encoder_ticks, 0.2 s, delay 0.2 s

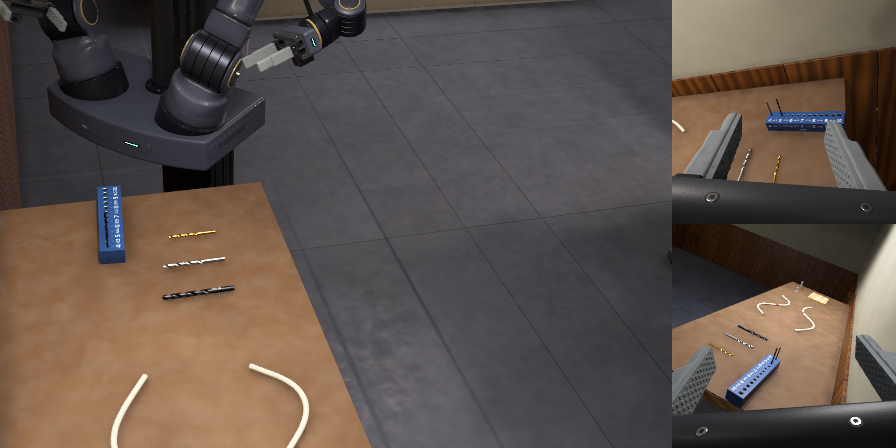R joints -14 -17 -11 141 86 50 29, 318 -50 310, 44 89 -7, 83 -38 40, 110. L joints 12 -38 -55 114 35 83 53, 202 402 299, 84 -47 -27, -54 -77 -34, 64. Torso joints 487. Camera 1645 1285 1158, -73 -34 -59, -47 88 7
1885,1853,1923,3657,3021,2615,2384,110,2184,1619,1426,3350,2450,2989,2650,64,487

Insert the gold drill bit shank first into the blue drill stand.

1885,1853,1923,3657,3021,2615,2384,110,2274,1700,1592,3371,2372,2864,2708,20,487
